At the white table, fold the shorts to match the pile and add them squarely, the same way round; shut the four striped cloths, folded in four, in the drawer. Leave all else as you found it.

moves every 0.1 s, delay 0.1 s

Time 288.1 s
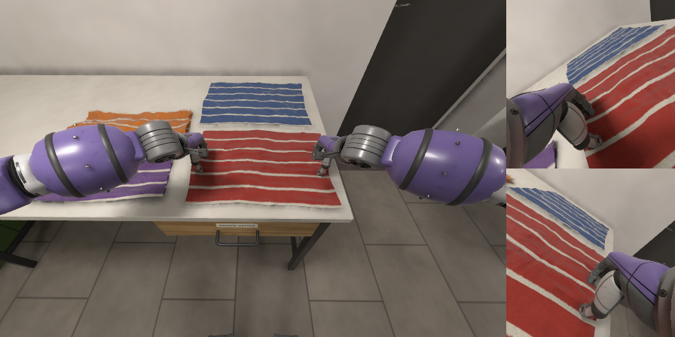C552 R550616345495600505503495600040t515516624i521570625m504571625r487570622e608552269 L461616347506600505497505400039t515483624i521430625m504429625r488430622e399555274 E500552

Rt500507499i500495499m500498499r500495500 L500504500i500501500m500502500r500503500
Rt500504500i500495500m500495500r500496500 Lt500495500i500505500m500505500r500506500
Rt500509500m500496500r500496500 Lt500489500
Rt500511501i500497501m500496501r500495500 L500504500501500501500t501488500i500505500m500505500r500506500
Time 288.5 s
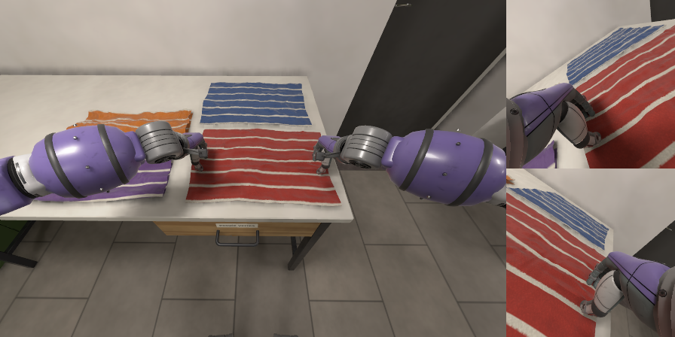C552 R550616345495600505503495600029t515522624i521565625m504568625r487564622e608552269 L461616347506600505497505400031t514479624i521433625m504433625r488435622e399555274 E500552

Rt500511500i500495500m500495500 Lt501490500i500505500m500505500
Rt500505500i500494500m500495500r500495500 Lt501496500i500505500m500505500r500505500
Rt500505500i500494500m500495500 Lt500497500i500505500m500505500
R500504501501500499500t500504500i500494500m500495500r500494500 Lt500496500i500505500m500505500r500505500
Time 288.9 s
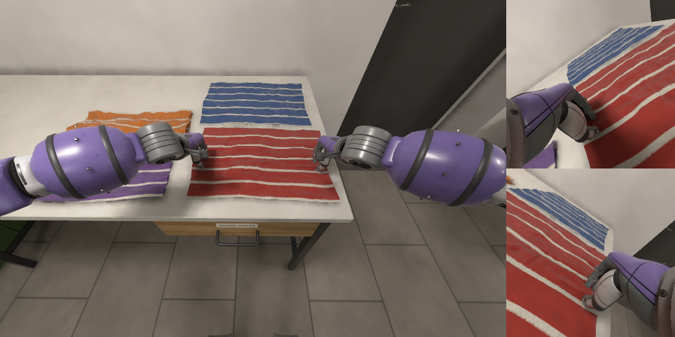C552 R550616345495600505503495600013t515532624i521560626m504561625r487559622e608552269 L461616347505600506497506400013t515467624i521440625m504439626r488441622e399555274 E500552

Rt500505500i500494500m500495500r500494500 Li500505500m500505500r500506500
Rt500505500i500494500m500495500r500494500 Lt500495500i500506500m500506500r500506500
R501504500t500505500i500493499m500495500r500494500 Lt500495500i500506500m500506500r500506499
Rt499505500m500494500r500495500 L499504500t500494500i500506499m500507499r500505499
